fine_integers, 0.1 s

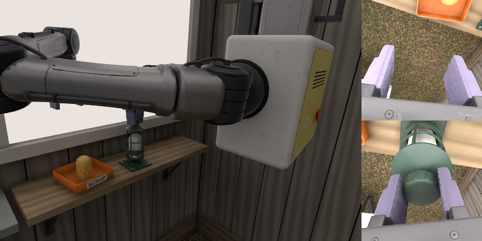R 502 59 195, 0 0 -100, 26 -96 0, 39. L 498 320 302, 0 0 -100, 5 -100 0, 62. Base. Camera -176 628 464, 59 -75 -29, -77 -63 6
50204,5868,19453,-31105,-4191,39,3869,49849,32035,30150,-31401,-825,-27,6167,0,0,0

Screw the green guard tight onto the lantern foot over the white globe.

50186,5848,18763,-31104,-4189,30,2874,49879,32030,30232,-31399,-825,-33,6167,0,-2,1
